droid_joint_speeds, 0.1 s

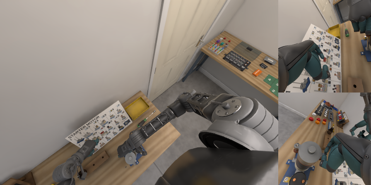R joints 17 31 -80 107 21 -43 8, 232 49 197, -7 2 -100, 34 94 0, 3, tips 19 34 105, 18 60 108, 6 44 70, -10 41 62. L joints 1 36 -29 102 -122 57 132, 401 161 232, 0 0 -100, -34 94 0, 13, tips 17 -27 106, 18 -67 108, 6 -44 74, -10 -40 66. Torso joints 744. Base. Camera 200 -46 1026, 28 -32 -90, -75 -66 0

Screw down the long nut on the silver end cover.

[0.00, 0.00, 0.00, 0.00, 0.00, 0.00, 0.00, 0.95, -0.040, 0.003, 0.000, 0.042, -0.009, 0.000, 0.000, 0.000, 0.000, 0.000, 0.000, 0.000, 0.00, 0.00, 0.00, 0.00, 0.00, 0.00, 0.00, 0.86, 0.000, 0.000, 0.000, 0.000, 0.000, 0.000, 0.000, 0.000, 0.000, 0.000, 0.000, 0.000, 0.000, 0.000, 0.000, 0.00]
